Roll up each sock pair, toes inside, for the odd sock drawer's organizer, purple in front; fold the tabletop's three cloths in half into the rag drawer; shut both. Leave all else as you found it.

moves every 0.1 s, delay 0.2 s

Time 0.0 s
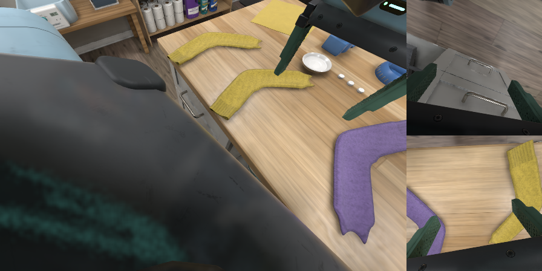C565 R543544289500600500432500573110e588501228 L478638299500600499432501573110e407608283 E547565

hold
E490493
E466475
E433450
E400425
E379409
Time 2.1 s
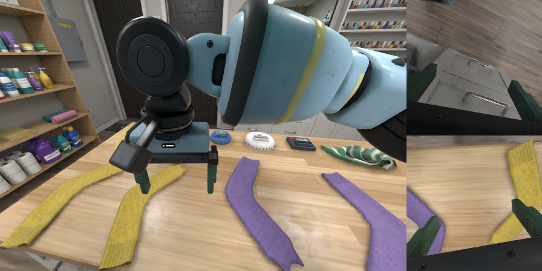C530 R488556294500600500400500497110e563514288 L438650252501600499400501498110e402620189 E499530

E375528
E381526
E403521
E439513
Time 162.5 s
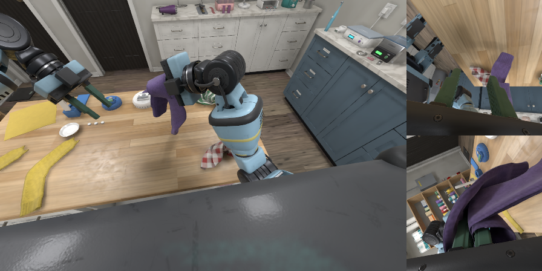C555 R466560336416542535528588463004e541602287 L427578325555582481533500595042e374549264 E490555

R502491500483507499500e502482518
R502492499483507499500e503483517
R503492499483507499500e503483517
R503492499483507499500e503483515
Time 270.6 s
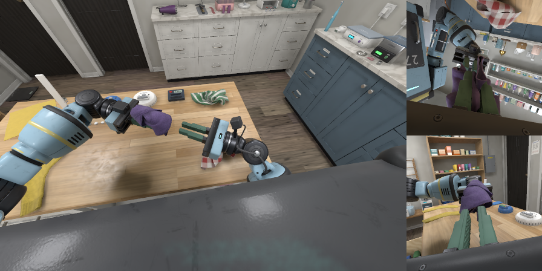C555 R484581315405486528529487595013e575624243 L463589322595514473527500596008e385579264 E490555

R502501501499499498508 L499500500495499502500
R504503500498498496500 L499500500491498503500
R506504500497497495509 L498501500487497504500e495494499
R507504500496497494500 L498501500485496504500
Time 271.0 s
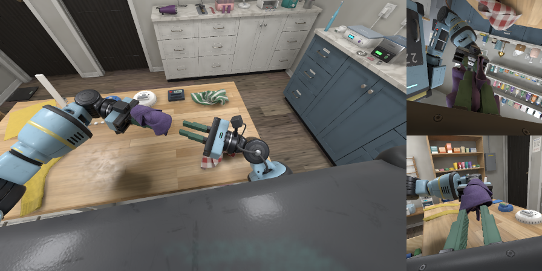C555 R485582315404490526528487595021e576624244 L463589322595515473526508596008e385578264 E490555

R508505500496497493508 L498501501484496505500
R508505500496497492500 L498501500483496505500
R509505500496497492508 L497501500483496505500e499501497
R509505500496497493500 L497501500484496505500
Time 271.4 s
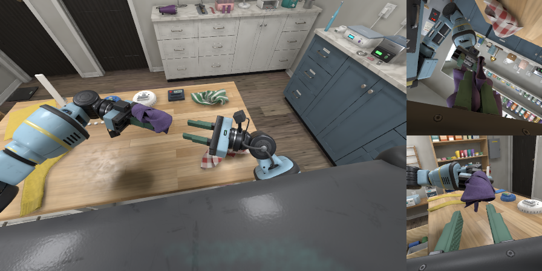C555 R488584315403501522522490597037e581622249 L462590322596515475519532593008e383576263 E490555

R508505500496497493508 L498501500484496506500
R508506500496496493500 L498502500483496506500
R508505500496496493507 L498501500483496505500
R509505501496497492500 L497501500483496505500
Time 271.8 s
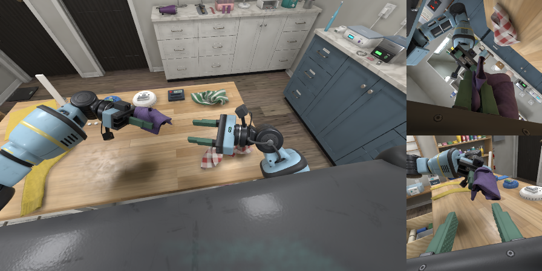C555 R492586315402513517516494598053e586620254 L461590322596517477510555583008e382575263 E490555

R509504500496497492507 L497501500483496505500
R508504500496497493500 L497502500483496505500
R508504500497497494503 L498501500483496504500
R507504500498498495500 L498501500483495504500e498502497
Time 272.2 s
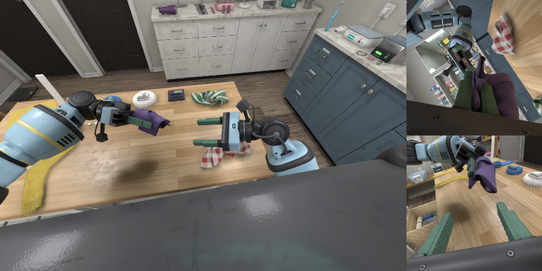C555 R495588315404525512511498599067e590617260 L460591322596519478501575566008e380574262 E490555

R504503500498499496500 L498501500484495505500e499505496
R502501500499499498500 L497502500484495505500
L497501500483495504500
R500500500 L498501500483496504500
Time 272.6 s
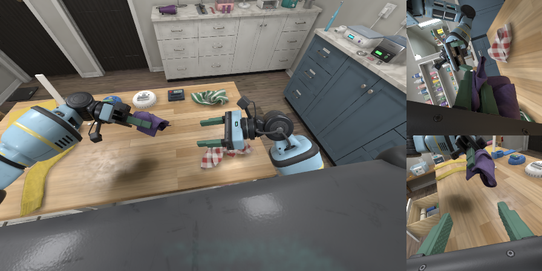C555 R498589315405531509509500600070e592615262 L459591322596520480491589545008e380574261 E490555

L498501500483496505500
L497501501483495505500
L497502500483495504500
L498501500484495504500e499502498
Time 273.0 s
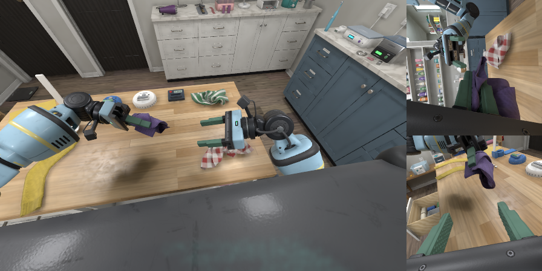C555 R498589315405531509509500600070e592615262 L458592322596522481482596520008e378573260 E490555

L498501500484495504500
L498501500483495504500
L497501500483495504500
L497501500483495504500
